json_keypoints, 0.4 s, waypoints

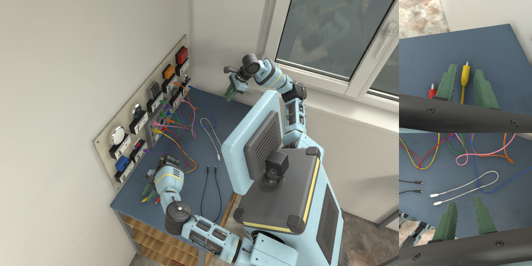R 466 -409 298, 36 25 -90, 58 -81 1, 28. L 649 130 33, 30 65 -70, 91 -43 -1, 28. Base. Camera 177 586 1279, 25 -57 -78, -91 -42 1
{"right": {"points": [423.6, -438.5, 406.4, 452.4, -389.2, 298.1, 480.2, -428.0, 298.4]}, "left": {"points": [612.8, 52.4, 117.2, 670.2, 120.0, 32.9, 626.9, 140.4, 33.3]}, "base": [0.0, 0.0, 0.000]}

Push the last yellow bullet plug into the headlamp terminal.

{"right": {"points": [423.7, -438.4, 406.3, 452.5, -389.2, 298.1, 480.3, -428.0, 298.3]}, "left": {"points": [617.4, 55.9, 100.1, 674.8, 123.5, 15.8, 631.5, 143.8, 16.1]}}
